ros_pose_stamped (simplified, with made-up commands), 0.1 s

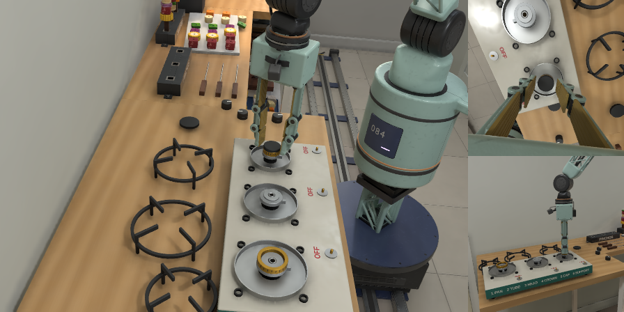R 709 46 119, 0 0 -100, 38 -93 0, 51. Base. Camera 1406 683 743, -54 -60 -59, -77 63 7
pose: {position: {x: 0.7092, y: 0.0461, z: 0.1195}, orientation: {x: -0.981, y: -0.194, z: -0.002, w: 0.001}}
gripper: {position: 0.0513}
base: {forward: 0.0000, left: 0.0000, turn_left: 0.000}

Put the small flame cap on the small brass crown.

pose: {position: {x: 0.7091, y: 0.0461, z: 0.1195}, orientation: {x: -0.981, y: -0.194, z: -0.002, w: 0.000}}
gripper: {position: 0.0512}
base: {forward: 0.0001, left: 0.0001, turn_left: 0.000}
